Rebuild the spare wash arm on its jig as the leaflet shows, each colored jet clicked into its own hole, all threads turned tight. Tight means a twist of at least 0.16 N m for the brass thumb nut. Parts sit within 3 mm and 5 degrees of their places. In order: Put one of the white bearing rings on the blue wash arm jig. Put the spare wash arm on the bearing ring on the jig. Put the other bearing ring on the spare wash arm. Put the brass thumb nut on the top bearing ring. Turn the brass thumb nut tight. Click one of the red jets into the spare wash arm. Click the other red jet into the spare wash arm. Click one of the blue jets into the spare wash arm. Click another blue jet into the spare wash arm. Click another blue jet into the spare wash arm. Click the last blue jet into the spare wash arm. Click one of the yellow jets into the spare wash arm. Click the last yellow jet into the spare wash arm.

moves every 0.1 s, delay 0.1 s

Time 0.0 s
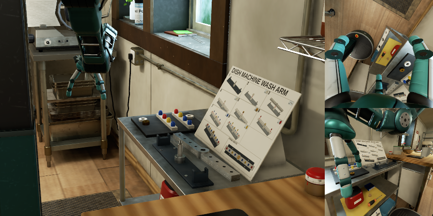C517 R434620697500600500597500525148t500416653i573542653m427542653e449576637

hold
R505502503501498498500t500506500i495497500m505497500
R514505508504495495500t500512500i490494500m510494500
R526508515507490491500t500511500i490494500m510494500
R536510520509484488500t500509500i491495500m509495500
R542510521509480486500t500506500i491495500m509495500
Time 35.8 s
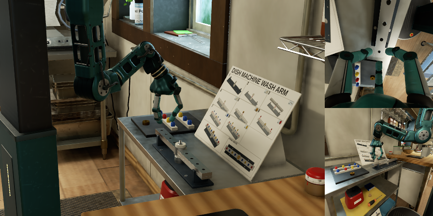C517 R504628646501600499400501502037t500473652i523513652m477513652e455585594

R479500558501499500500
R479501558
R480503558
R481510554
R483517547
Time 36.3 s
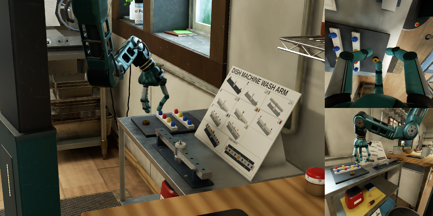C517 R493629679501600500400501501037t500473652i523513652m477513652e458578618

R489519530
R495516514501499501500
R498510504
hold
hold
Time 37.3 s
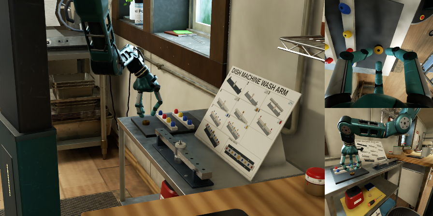C517 R490640690500600500400500501037t500473652i523513652m477513652e459574626

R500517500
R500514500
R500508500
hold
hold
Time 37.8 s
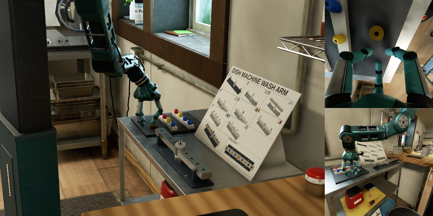C517 R490648690500600500400500500037t500473652i523513652m477513652e459574628

R500492500
R501486498
R508486487
R516491476
R518500473
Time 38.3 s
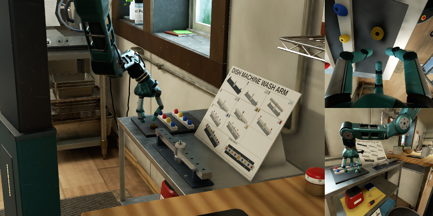C517 R492643687500600500400500500037t500473652i523513652m477513652e459577621

R516507476
R510511486
R503513496
R500509501
hold
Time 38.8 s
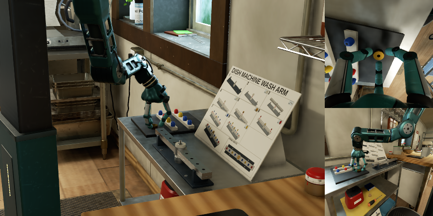C517 R498647678500600500400500501037t500473652i523513652m477513652e460579616

R500500500
hold
hold
hold
Rt500505500i496498500m504498500
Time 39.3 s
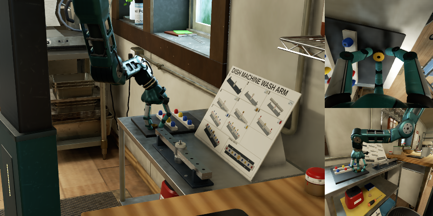C517 R498647678500600500400500501037t500473652i523513652m477513652e460579616

hold
Rt500505500i496498500m504498500
Rt500505500i496498500m504497500
Rt500505500i496498500m504498500
Rt500501500i496498500m505497500
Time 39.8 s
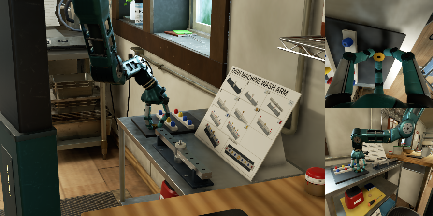C517 R498647678500600500400500500025t500480653i519511652m482511653e460579616

Rt500502499i499499499m502499499
Rt500505498i495497498m506496497
Rt500509496i491495495m510494494
Rt500510496i489493495m512493494
hold
Ri489494495m511494495
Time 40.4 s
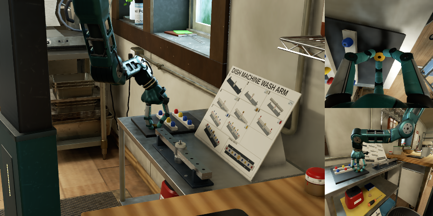C517 R498647678500600500400500500022t500482652i517510652m483510652e460579616

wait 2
R500493500
R503487497
R513482487500499500500
R524481475500498500500
R532481465500497500500
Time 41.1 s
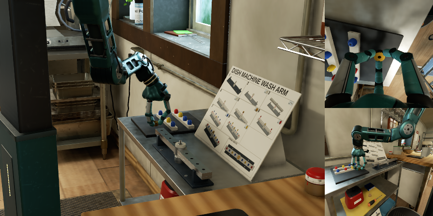C517 R501641675500600500400500499022t500482652i517510652m483510652e461581611

R538483459499497500500
R540485458500497500500
R540486458500497500500
R540487457499496499500
R541487457500496499500
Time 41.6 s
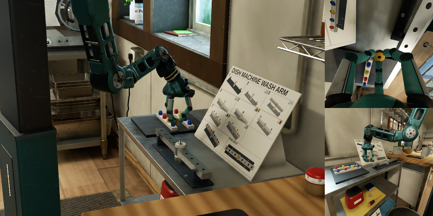C517 R522633652500600500400500493022t500482652i517510652m483510652e463583599

R540487458500497500500
R540487458499497500500
R539489459499496499500
R535493462500497499500
R526499473500498499500
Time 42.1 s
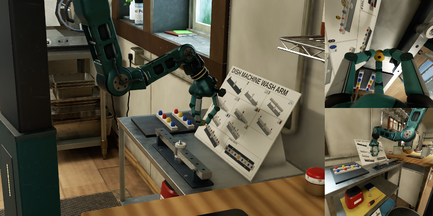C517 R544626629500600500401500487022t500482652i517510652m483510652e470582595

R515504484
R506503493
hold
hold
hold
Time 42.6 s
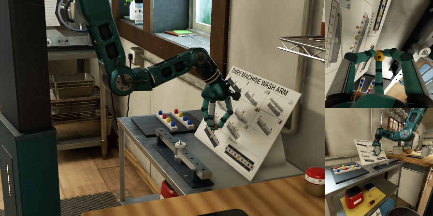C517 R550627622500600500401501485022t500482652i517510652m483510652e472582594

R500500500
B496500500
B486500500
B472500500
B459500500
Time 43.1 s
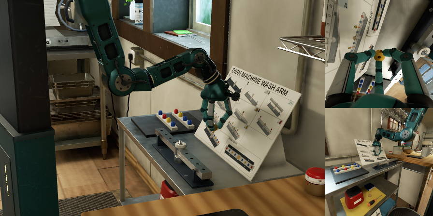C517 R547628621500600500401500485022t500482652i517510652m483510652e467582591

B449500500
B443500499
B441500499
B444500499
B451500500
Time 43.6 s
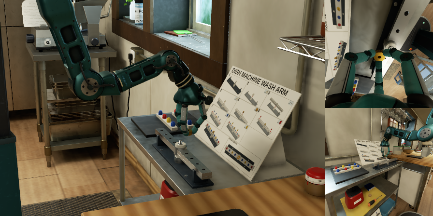C517 R521627604501600500401501485022t500482652i517510652m483510652e441582575

B461500500
B474500500
B489500500
hold
hold
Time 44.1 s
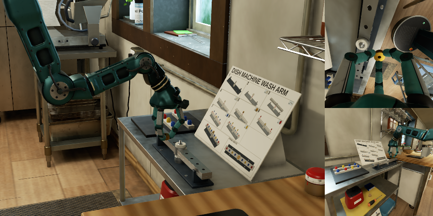C517 R507627596501600500401501486022t500482652i517510652m483510652e431582569

hold
hold
hold
hold
hold
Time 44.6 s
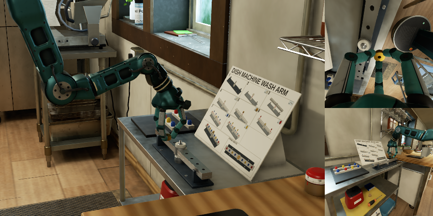C517 R508627597501600500401501485022t500482652i517510652m483510652e431582569

hold
R506501503
R511500504
R519499507
R525499509t500508496i489493494m511495495
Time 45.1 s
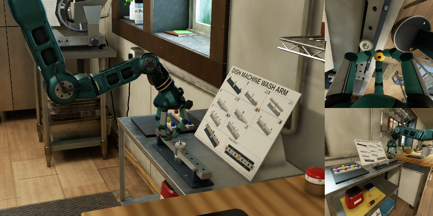C517 R512627598500600500401500485022t500482652i517510652m483510652e436580571

R522500508
R515500505
R507500503
hold
hold
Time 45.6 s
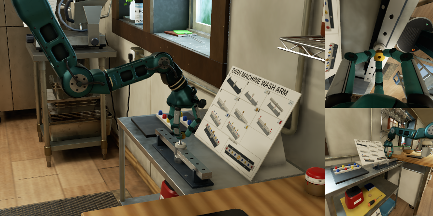C517 R521628601500600500401500485022t500482652i517510652m483510652e442578573

hold
R500503500
R499507501
R499508501
R499507500
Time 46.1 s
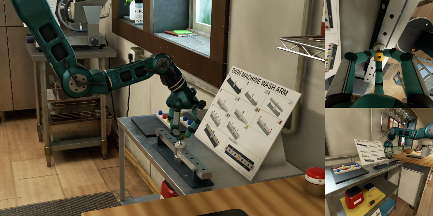C517 R520629601501600500401501485022t500482652i517510652m483510652e442578573

R499506500
R500505500
R500503500
hold
hold
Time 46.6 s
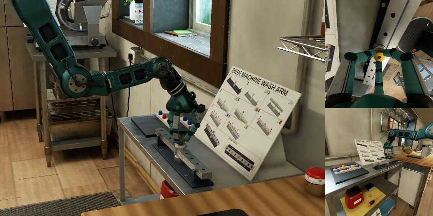C517 R520632602501600500401501485021t500482652i517510652m483510652e441578573

R499501499500517500500t500510496i487492493m513494494
R499501499500535500500i487492493m513493493
R499501499500546501500i487492493m514493493
R499501500500551501500i487492493m513493493
R499501500499553500500i487492493
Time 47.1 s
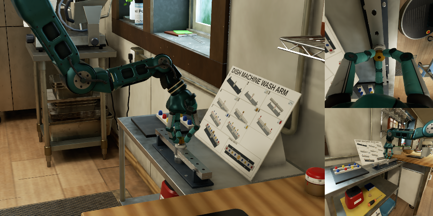C517 R520632601500600501412500547021t500481652i517510652m484510652e446575579

R499501500499554500500i487492493
R499501500499554501500
R500501501500554501500
R500501501501553499500
R499501501502553498500
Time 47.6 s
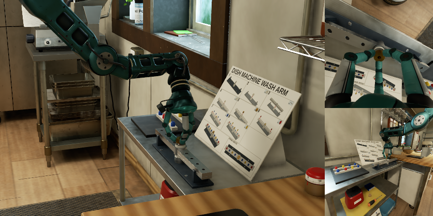C517 R520632601501600500495500600021t500482652i517510651m484509652e461562588

R499501501503554497500
R500501501504554497500
R500501501505553498500
R500501501505554499500
R501501500505554500500
